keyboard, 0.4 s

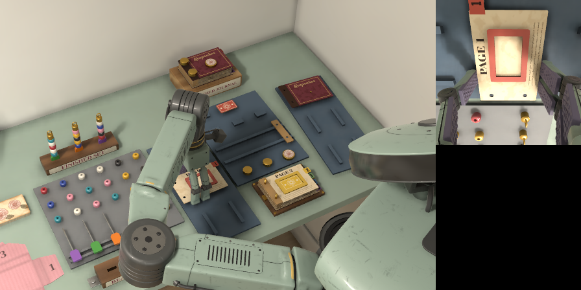R -39 1304 1061, 0 100 0, 48 0 -88, 80. Base. Camera 1328, 1 74 67, 100 -2 0

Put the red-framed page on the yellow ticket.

> d30 r40 s1 x4
